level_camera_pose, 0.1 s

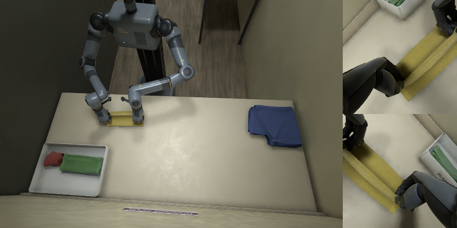R -478 1146 474, -4 91 42, 11 42 -90, 0, tips 18 41 122, 24 57 124, 6 57 124, -13 52 121. L -267 1148 473, 5 91 42, 12 -42 90, 0, tips 17 -44 121, 25 -60 124, 6 -58 124, -13 -53 121. Base. Camera 1196, -3 92 39, 100 4 0
R381786368496591542511542410000t500500500i500500500m500500500r500500500 L433787368505591542512458590000t500500500i500500500m500500500r500500500 B500500500

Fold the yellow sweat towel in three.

R380787368t502522490i499484493m500494497 Lt503481491i499515494m500506497
